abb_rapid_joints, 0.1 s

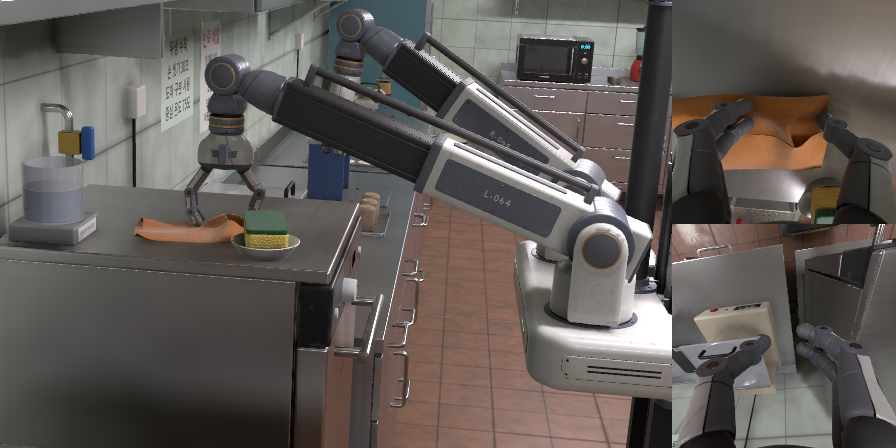R joints 12 122 118 1 -115 -97, 529 -266 1253, 12 -1 -99, 8 100 0, 28, tips 0 -23 146, 12 22 147, -12 22 147. L joints -4 109 235 -1 -109 10, 669 126 1187, 1 1 -100, -99 -10 -1, 70, tips 0 45 145, 12 -42 146, -12 -42 146. Torso joints 704. Camera 293 1806 1632, 11 -96 -25, -99 -12 4
T_ROB_R: MoveAbsJ [11.8,121.6,118.4,1.2,-114.7,-96.6], vmax, fine, tool0;
T_ROB_R: g_MoveTo 27.7;
T_ROB_R: Set_thumb [0.0,-23.2,145.5];
T_ROB_R: Set_index [11.5,21.7,146.6];
T_ROB_R: Set_middle [-11.5,21.6,146.9];
T_ROB_L: MoveAbsJ [-4.2,109.4,235.2,-0.5,-108.8,9.8], vmax, fine, tool0;
T_ROB_L: g_MoveTo 69.5;
T_ROB_L: Set_thumb [0.0,44.5,145.2];
T_ROB_L: Set_index [11.5,-42.3,146.3];
T_ROB_L: Set_middle [-11.5,-41.9,146.1];
Set_torso [704.3];

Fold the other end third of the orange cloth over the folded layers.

T_ROB_R: g_MoveTo 27.9;
T_ROB_R: Set_thumb [0.0,-23.8,145.8];
T_ROB_R: Set_index [11.5,21.4,146.5];
T_ROB_R: Set_middle [-11.5,21.8,146.6];
T_ROB_L: MoveAbsJ [-2.7,108.9,242.7,-0.3,-108.8,4.6], vmax, fine, tool0;
T_ROB_L: g_MoveTo 69.9;
T_ROB_L: Set_thumb [0.0,44.3,145.3];
T_ROB_L: Set_index [11.5,-42.9,146.4];
T_ROB_L: Set_middle [-11.5,-43.4,146.8];
